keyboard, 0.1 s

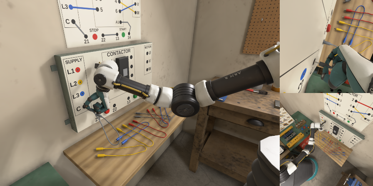R -239 347 590, -77 59 -25, 43 76 48, 1, tips 18 35 106, 19 56 108, 7 45 63, -11 43 56, -22 41 51. Base. Camera 549, -1 41 91, 100 2 0

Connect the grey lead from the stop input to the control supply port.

> a1 w1 x1
